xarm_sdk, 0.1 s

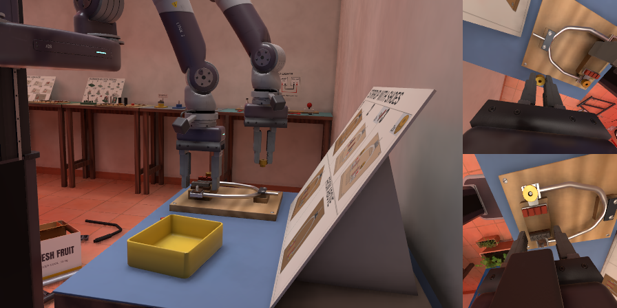R 442 11 51, 1 0 -100, 99 12 1, 56. L 551 120 96, -1 0 -100, -95 -33 1, 18. Base. Camera 764 -759 267, -31 93 -18, 95 32 3
right.set_servo_cartesian([441.6, 11.2, 50.5, 179.5, 0.3, 97.0])
right.set_gripper_position(506)
left.set_servo_cartesian([550.9, 119.6, 96.4, 179.6, 0.2, -70.9])
left.set_gripper_position(166)
base.move(0.0, 0.0, 0.0)

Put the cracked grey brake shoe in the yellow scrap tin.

right.set_servo_cartesian([441.3, 11.1, 50.6, 179.5, 0.2, 97.0])
right.set_gripper_position(145)
left.set_servo_cartesian([551.2, 119.5, 96.4, 179.6, 0.2, -70.9])
left.set_gripper_position(3)
base.move(-0.1, 0.0, 0.0)
